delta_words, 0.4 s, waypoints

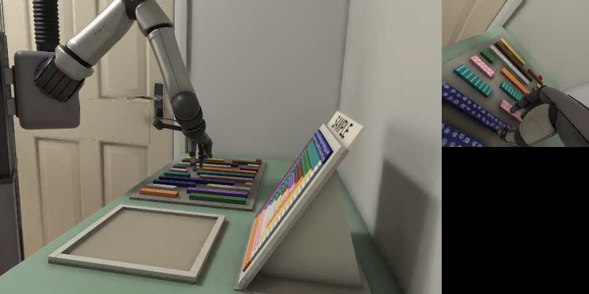R -57 242 958, 1 100 0, 40 0 92, 15, tips 13 19 104, 13 58 105, 5 37 62, -9 34 55. Base. Camera 302, 1 19 98, 100 -3 0

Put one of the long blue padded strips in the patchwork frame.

R left 5 down 9 away 2 ccw 12 open 4t499498500i499503500m500500501r500499500 B500500500
